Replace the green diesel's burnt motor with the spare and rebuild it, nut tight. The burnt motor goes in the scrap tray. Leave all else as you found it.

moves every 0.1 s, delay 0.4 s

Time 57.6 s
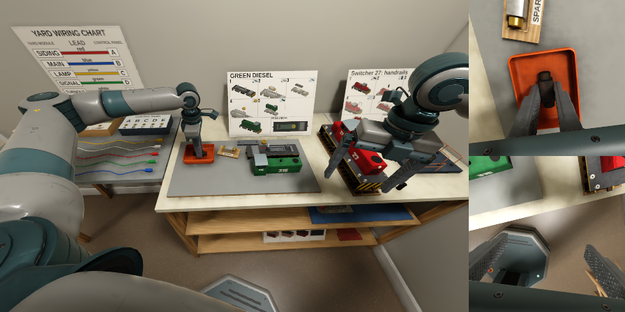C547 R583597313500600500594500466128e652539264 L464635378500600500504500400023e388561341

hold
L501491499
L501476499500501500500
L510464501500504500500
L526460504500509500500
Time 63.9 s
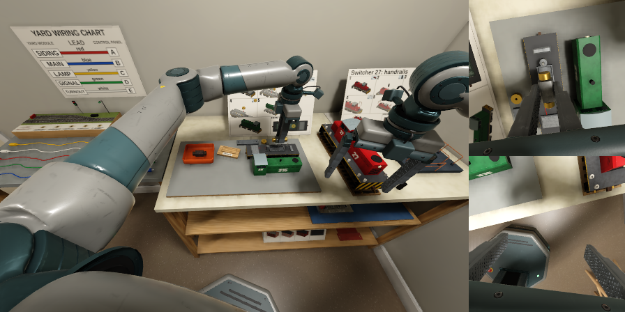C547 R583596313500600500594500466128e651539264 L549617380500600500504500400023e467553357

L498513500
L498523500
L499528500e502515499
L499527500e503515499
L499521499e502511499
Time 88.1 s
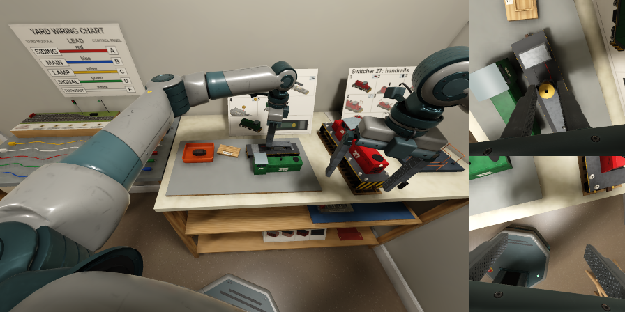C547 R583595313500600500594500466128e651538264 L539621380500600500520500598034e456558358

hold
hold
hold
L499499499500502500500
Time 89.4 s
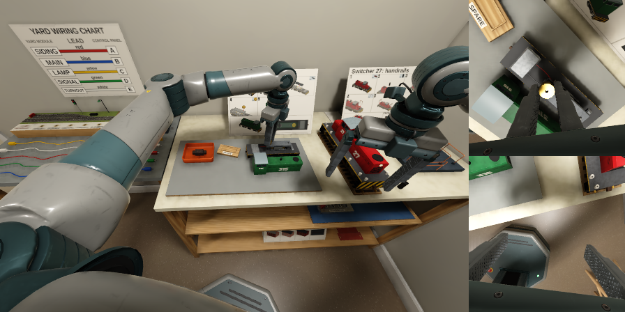C547 R583595313500600500594500466128e651538264 L539621379500600500566500575025e456557358

L500499500500576500500
L500499500500576500500
L500499500501576500500e503499500
L500499500501577499500
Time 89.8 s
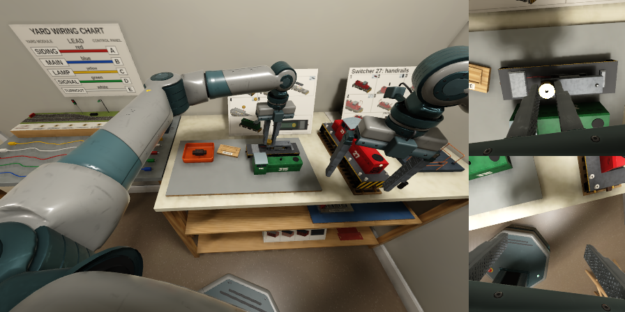C547 R583595313500600500594500466128e651538264 L538621379500600500600500501025e456556358

L500499500501577499500
L500499500500576500500e503498500
L500499499500576500500
L500499499500576500500
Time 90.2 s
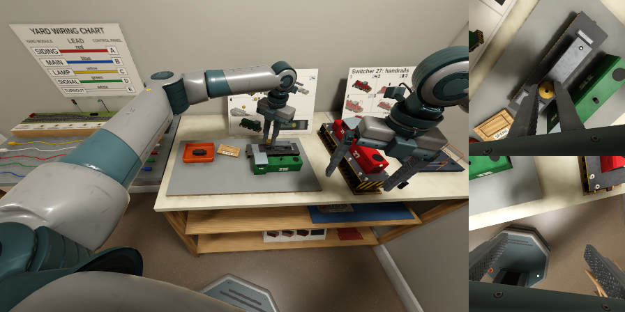C547 R583595313500600500594500466128e651538264 L538621380500600500568500427025e456556358

L500499499500576499500e501498500
L500499499500576500500
L500499499500577500500
L500499499500577500500
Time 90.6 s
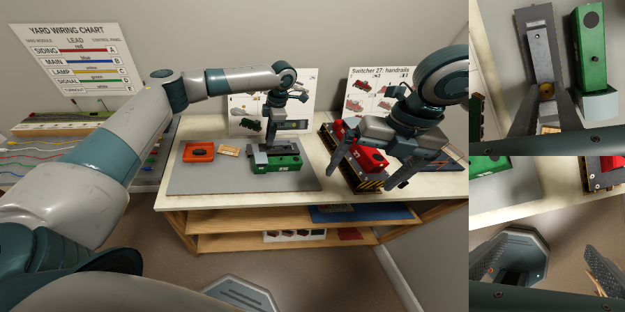C547 R583594313500600500594500466128e651538264 L538620380500600500491500400025e456554359

L500499499500577500500
L500499499500576500500e503499500
L500499499500574500500
L500499499500557500500
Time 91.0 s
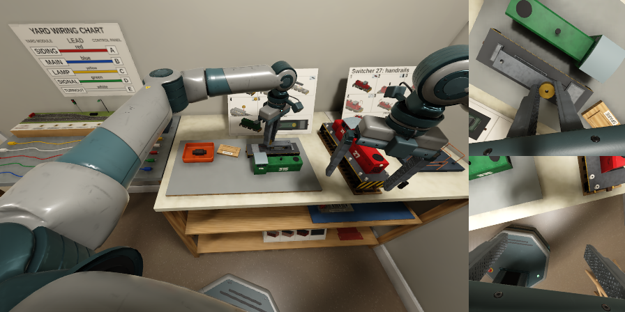C547 R583594313500600500594500466128e651538264 L538620380500600500420500440025e456554358

L500499499500535500500
hold
hold
hold
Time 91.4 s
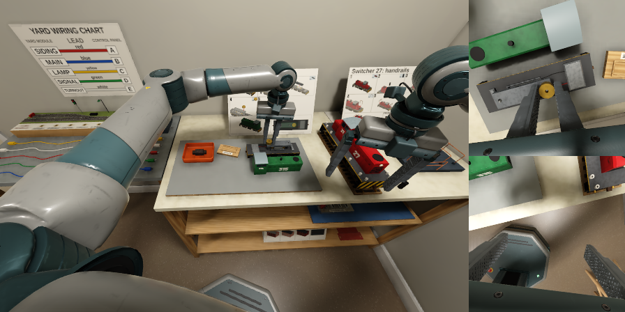C547 R583594313500600500594500466128e651538264 L539620380500600500402500519025e456554358

hold
L499499499500500500510
L499499499500500500509
L499499499500498500500
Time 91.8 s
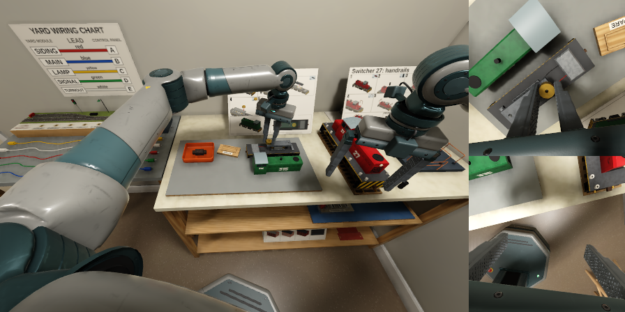C547 R583594313500600500594500466128e651538264 L539620380500600500412500548025e456554358

L499499499500481500500
L499499499500458500500
L499499499500439500500e503499500
L499499499500429500500
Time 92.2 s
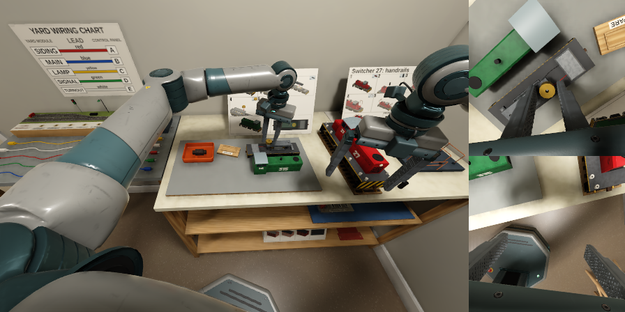C547 R583594313500600500594500466128e651538264 L539620380500600500412500548034e456554358

L499499499500426500500
L499499499500425500500
L499499499500424500500e503501500
L499499500500424500500
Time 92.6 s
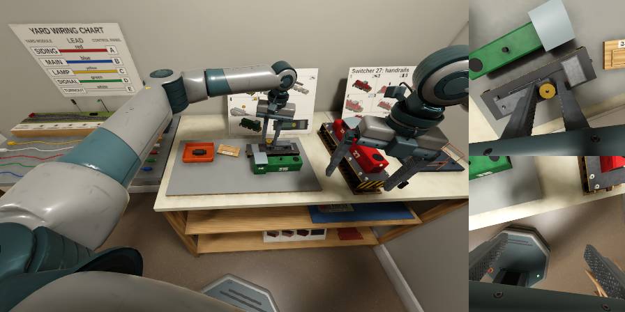C547 R583594313500600500594500466128e651538264 L539620379500600500401500515034e456555358

L499499500500424500500
L499499499500424500500
L499499499500424500500e503501500
L499499499500424500500
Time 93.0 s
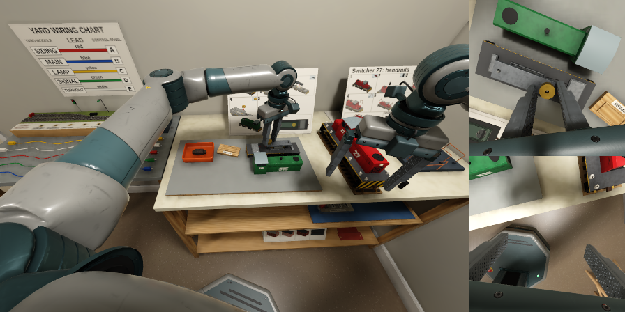C547 R583594313500600500594500466128e651538264 L539620379500600500421500438034e456554358

L499499499500424500500
L499499499500424500500
L499499499500424500500e503501500
L499499499500424500500
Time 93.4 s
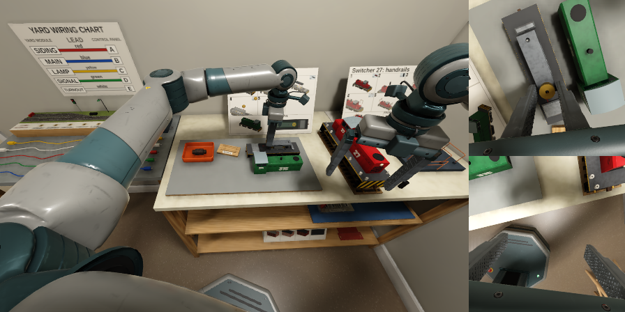C547 R583594313500600500594500466128e651538264 L539620380500600500493500400034e456555358

L499499499500423500500
L499499499500423499500
L499499499500424499500
L498500499500424500500e501502499
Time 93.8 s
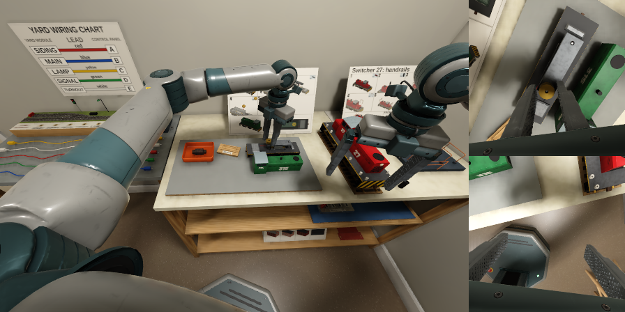C547 R583594313500600500594500466128e651538264 L539620380500600500569500428034e456555358

L499500499500424500500
L499499499500424500500
L499499499500424500500e503502500
L499499499500425500500
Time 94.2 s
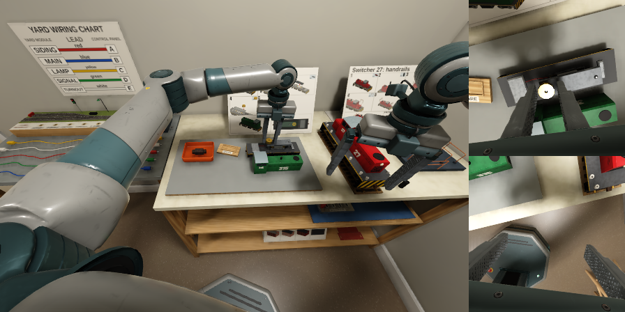C547 R583593313500600500594500466128e651538264 L539619380500600500600500504034e456555358

L499499500500442500500
hold
hold
hold
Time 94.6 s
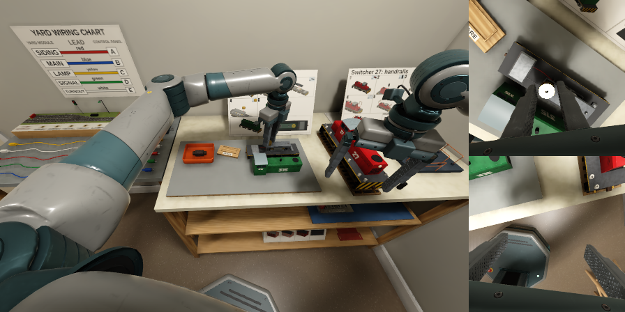C547 R583596313500600500594500466128e651539264 L539622379500600500564500577034e456558358

hold
hold
L499499499500499500466
hold
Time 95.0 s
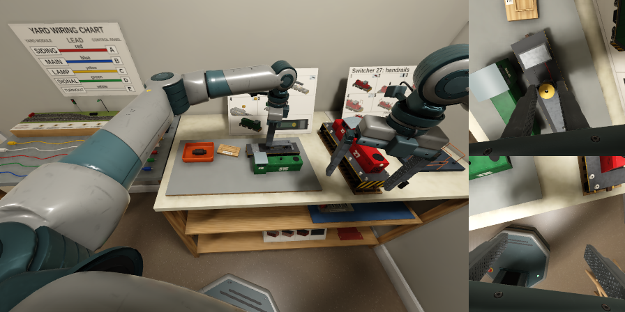C547 R583594313500600500594500466128e651538264 L538620380500600500520500598034e456557358

hold
hold
L499499499500502500500
L499499499500519499500
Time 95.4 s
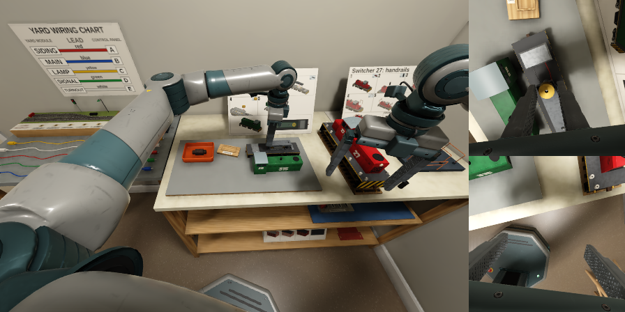C547 R583594313500600500594500466128e651538264 L538620380500600500519500598025e456557358

L499499499500542499500
L499499499500561500500e502497500
L499499499500570500500
L499499499501574500500
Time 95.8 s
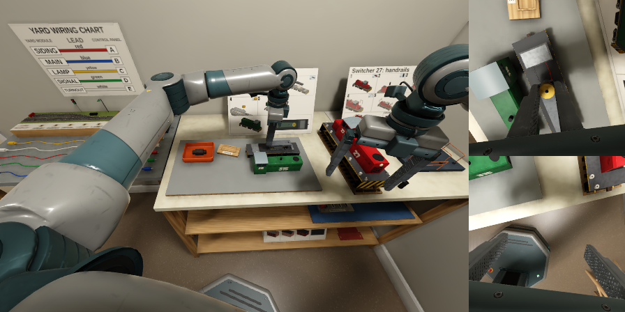C547 R583594313500600500594500466128e651538264 L538620380500600500519500598024e456557358

L499499500501575500500
L499499500500576500500e502498499
L499499500500576500500
L500499500500576500500
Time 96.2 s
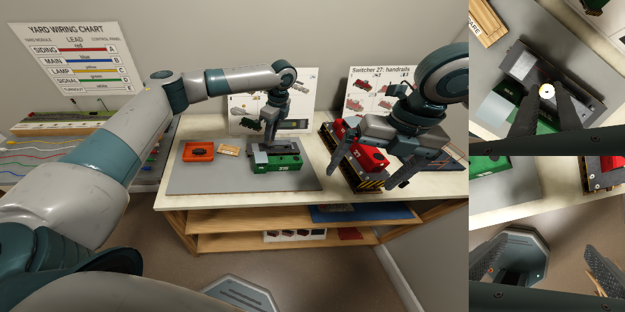C547 R583593313500600500594500466128e651538264 L539619379500600500574500568024e456555358

L500499500500576500500
L500499500500576500500e503497500
L500499500500576500500
L500499500500577500500
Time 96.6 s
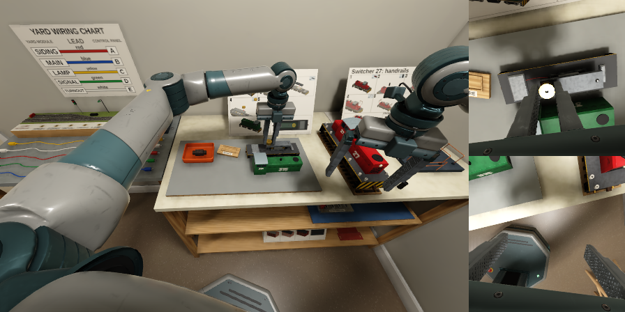C547 R583595313500600500594500466128e651539264 L538621379500600500600500491024e456557358

L500499500500576499500
L500499499501576499500e500500500
L500499499501576499500
L500499499500576499500
